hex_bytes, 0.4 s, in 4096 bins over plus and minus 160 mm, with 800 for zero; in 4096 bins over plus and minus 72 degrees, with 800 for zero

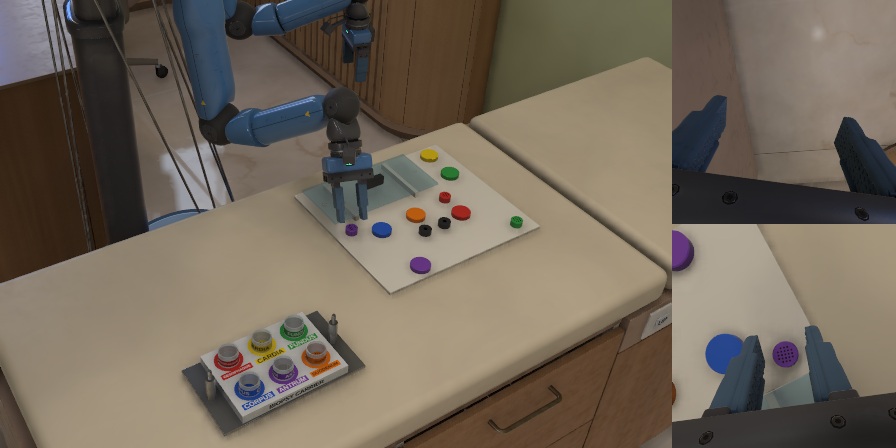R 74 1085 1354, 13 87 -48, -97 0 -26, 37. L 91 1109 2012, 0 100 0, -30 0 95, 94. Base. Camera 1925, 2 63 77, 100 -4 0

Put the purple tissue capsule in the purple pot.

7E17F88398008008009AE800800800800800800000800800800
